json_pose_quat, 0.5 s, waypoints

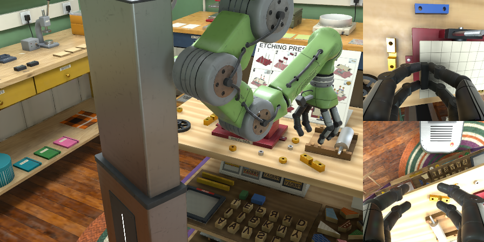R 346 -188 184, 0 0 -100, -3 100 0, 48, tips 18 -32 146, 18 32 147, -18 32 146, -18 -32 147. L 429 282 111, 7 -17 -98, 37 -91 19, 7, tips 19 13 146, 18 -10 145, -18 -10 145, -18 13 147. Base. Camera -522 -784 715, 51 74 -43, 81 -59 -4
{"right": {"position": [0.346, -0.188, 0.184], "rotation": [0.001, -0.014, 1.000, 0.000], "gripper": 0.048, "thumb": [0.018, -0.032, 0.146], "index": [0.018, 0.032, 0.147], "middle": [-0.018, 0.032, 0.146], "ring": [-0.018, -0.032, 0.147]}, "left": {"position": [0.429, 0.282, 0.111], "rotation": [0.091, 0.977, 0.192, 0.019], "gripper": 0.007, "thumb": [0.019, 0.013, 0.146], "index": [0.018, -0.010, 0.145], "middle": [-0.018, -0.010, 0.145], "ring": [-0.018, 0.013, 0.147]}, "base": [0.000, 0.000, 0.000]}

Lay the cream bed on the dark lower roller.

{"right": {"rotation": [0.001, -0.014, 1.000, -0.001]}, "left": {"position": [0.429, 0.281, 0.105], "rotation": [0.090, 0.977, 0.194, 0.018], "gripper": 0.000, "thumb": [0.019, -0.022, 0.122], "index": [0.018, 0.031, 0.117], "middle": [-0.018, 0.030, 0.119], "ring": [-0.018, -0.034, 0.109]}}
